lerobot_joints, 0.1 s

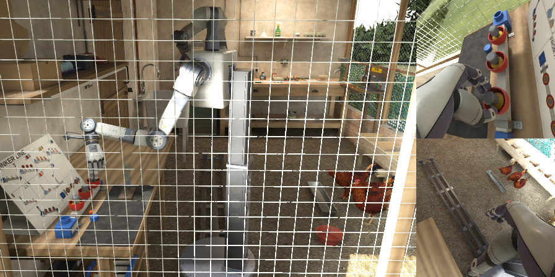R joints -17 142 51 139 -48 98 28, 300 -251 1350, 38 -8 -92, -61 -77 -18, 96, tips 15 -12 123, 21 106 124, 4 106 125, -13 107 122, -28 104 102. L joints 23 10 16 77 -34 -115 104, 461 473 950, 0 0 -100, 69 -72 0, 35, tips 15 -22 124, 24 -72 125, 6 -72 125, -10 -40 66, -21 -39 59. Torso joints 894. Base. Camera -456 1618 1571, 29 -91 -31, -95 -31 1
{"right_j1.pos": -17.4, "right_j2.pos": 141.8, "right_j3.pos": 50.7, "right_j4.pos": 139.1, "right_j5.pos": -48.2, "right_j6.pos": 98.5, "right_j7.pos": 27.6, "right_grip.pos": 100, "right_thumb_x.pos": 15.0, "right_thumb_y.pos": -12.1, "right_thumb_z.pos": 123.1, "right_index_x.pos": 21.1, "right_index_y.pos": 105.6, "right_index_z.pos": 124.2, "right_middle_x.pos": 4.0, "right_middle_y.pos": 106.3, "right_middle_z.pos": 125.3, "right_ring_x.pos": -12.5, "right_ring_y.pos": 106.7, "right_ring_z.pos": 121.6, "right_little_x.pos": -28.1, "right_little_y.pos": 104.4, "right_little_z.pos": 102.2, "left_j1.pos": 23.4, "left_j2.pos": 10.0, "left_j3.pos": 15.7, "left_j4.pos": 77.2, "left_j5.pos": -33.8, "left_j6.pos": -115.2, "left_j7.pos": 103.6, "left_grip.pos": 36, "left_thumb_x.pos": 15.2, "left_thumb_y.pos": -21.8, "left_thumb_z.pos": 124.3, "left_index_x.pos": 23.8, "left_index_y.pos": -71.7, "left_index_z.pos": 125.3, "left_middle_x.pos": 6.2, "left_middle_y.pos": -71.6, "left_middle_z.pos": 124.9, "left_ring_x.pos": -9.8, "left_ring_y.pos": -40.2, "left_ring_z.pos": 65.9, "left_little_x.pos": -21.0, "left_little_y.pos": -39.0, "left_little_z.pos": 59.4, "t1.pos": 894.2, "forward.pos": 0.0, "left.pos": 0.0, "turn_left.pos": 0.0}

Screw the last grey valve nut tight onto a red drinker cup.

{"right_j1.pos": -17.4, "right_j2.pos": 141.8, "right_j3.pos": 50.7, "right_j4.pos": 139.1, "right_j5.pos": -48.1, "right_j6.pos": 98.5, "right_j7.pos": 27.7, "right_grip.pos": 100, "right_thumb_x.pos": 14.9, "right_thumb_y.pos": -12.0, "right_thumb_z.pos": 123.1, "right_index_x.pos": 21.1, "right_index_y.pos": 105.6, "right_index_z.pos": 124.3, "right_middle_x.pos": 3.9, "right_middle_y.pos": 106.3, "right_middle_z.pos": 125.3, "right_ring_x.pos": -12.6, "right_ring_y.pos": 106.7, "right_ring_z.pos": 121.6, "right_little_x.pos": -28.1, "right_little_y.pos": 104.3, "right_little_z.pos": 102.2, "left_j1.pos": 23.6, "left_j2.pos": 10.1, "left_j3.pos": 15.7, "left_j4.pos": 76.7, "left_j5.pos": -33.8, "left_j6.pos": -114.9, "left_j7.pos": 103.7, "left_grip.pos": 37, "left_thumb_x.pos": 14.8, "left_thumb_y.pos": -21.2, "left_thumb_z.pos": 124.5, "left_index_x.pos": 23.7, "left_index_y.pos": -71.5, "left_index_z.pos": 125.3, "left_middle_x.pos": 6.1, "left_middle_y.pos": -71.3, "left_middle_z.pos": 124.9, "left_ring_x.pos": -9.8, "left_ring_y.pos": -40.2, "left_ring_z.pos": 66.0, "left_little_x.pos": -21.4, "left_little_y.pos": -39.0, "left_little_z.pos": 59.1, "t1.pos": 894.2, "forward.pos": 0.0, "left.pos": 0.0, "turn_left.pos": 0.0}
